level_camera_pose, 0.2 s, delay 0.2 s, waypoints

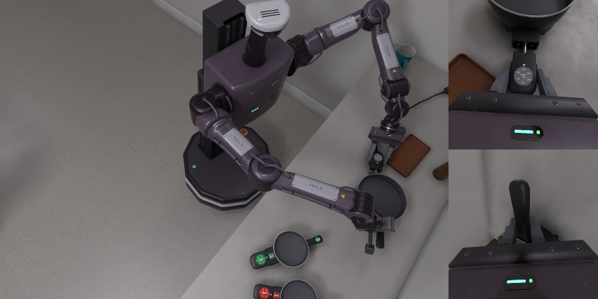R 604 1114 274, 62 78 6, -78 60 16, 23. L 659 1137 548, -16 72 -67, -97 -1 22, 49. Base. Camera 1987, 5 89 45, 100 -5 0
R651779319562578506422560516023 L665784387484572433403499522049 B500500500

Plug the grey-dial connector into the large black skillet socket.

R651779319561579505422560517000 L664784384485572432402499522040
